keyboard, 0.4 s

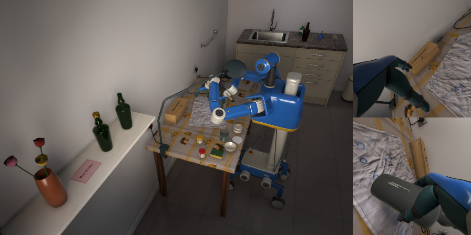R 325 1281 1931, 0 89 46, -100 0 1, 74, tips 16 1 125, 21 90 125, 4 90 125. L 152 1097 1753, 0 100 0, 88 0 -47, 96, tips 15 12 123, 21 -106 124, 4 -106 125. Base. Camera 1398, -4 59 80, 100 7 0

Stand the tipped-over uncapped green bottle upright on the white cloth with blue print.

R> a35 r6 w11 i15 q5 j1 x14
